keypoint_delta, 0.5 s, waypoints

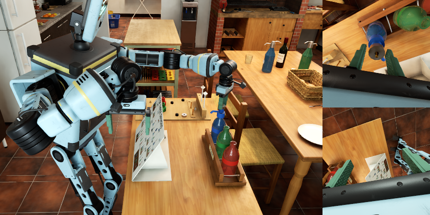R -97 498 702, 0 100 -1, -100 0 3, 110. L 336 677 1193, 0 100 -1, -58 -1 -82, 43. Base. Camera 941, 1 50 86, 100 -2 0

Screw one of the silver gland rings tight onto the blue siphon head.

R499499500501500500501500501 L500500501560501493439501507 B499500500
